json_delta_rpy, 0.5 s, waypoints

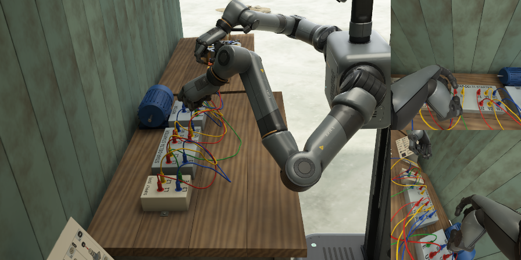R 557 -179 277, 27 5 -96, 77 59 25, 20, tips 18 21 107, 26 71 109, 6 44 75, -13 40 67. L 556 147 264, 12 -54 -83, -93 -35 9, 8, tips 17 -29 107, 25 -64 109, 6 -44 75, -13 -40 67. Base. Camera 361 1353 814, 15 -87 -47, -99 -12 -10

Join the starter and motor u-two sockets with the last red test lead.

{"right": {"position": {"x": -1.9, "y": -29.3, "z": 4.2}, "rotation": {"roll": -0.2, "pitch": 0.2, "yaw": 0.0}, "thumb": {"thumb_x": 0.0, "thumb_y": -0.1, "thumb_z": -0.1}, "index": {"index_x": 0.3, "index_y": -0.1, "index_z": -0.3}, "middle": {"middle_x": 0.0, "middle_y": -0.8, "middle_z": -0.1}, "ring": {"ring_x": -0.2, "ring_y": 0.6, "ring_z": -0.1}}, "left": {"position": {"x": 0.4, "y": 0.3, "z": -0.3}, "rotation": {"roll": 0.1, "pitch": 0.1, "yaw": -0.1}, "grip": 0.09, "thumb": {"thumb_x": -0.1, "thumb_y": 0.1, "thumb_z": 0.0}, "index": {"index_x": 0.2, "index_y": -0.8, "index_z": 0.2}, "middle": {"middle_x": 0.0, "middle_y": 0.0, "middle_z": 0.1}, "ring": {"ring_x": -0.1, "ring_y": 0.1, "ring_z": 0.0}}}
